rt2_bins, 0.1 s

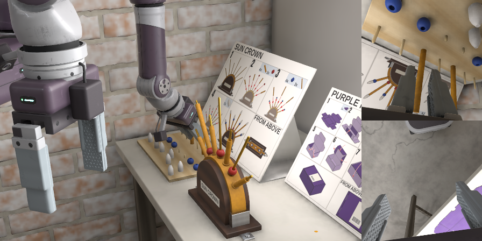R 334 -104 1074, 0 0 -100, 0 100 0, 94. L 199 620 839, 20 60 -77, -95 31 0, 21. Base. Camera 653 -516 1317, -37 86 -34, 92 38 -5

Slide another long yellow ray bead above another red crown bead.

0 128 128 128 128 128 128 0 128 130 126 128 128 128 197 128 128 128
